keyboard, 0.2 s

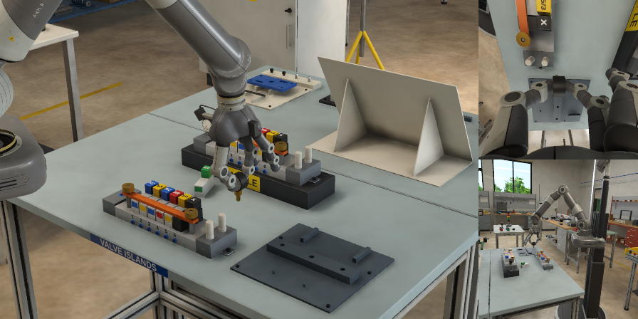R -21 775 1586, 5 100 5, 64 -7 76, 15, tips 0 -20 175, 30 95 176, 0 18 177, -30 97 175. Base. Camera 938, -1 42 91, 100 2 0

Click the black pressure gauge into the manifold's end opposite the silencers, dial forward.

> a43 w26 x15
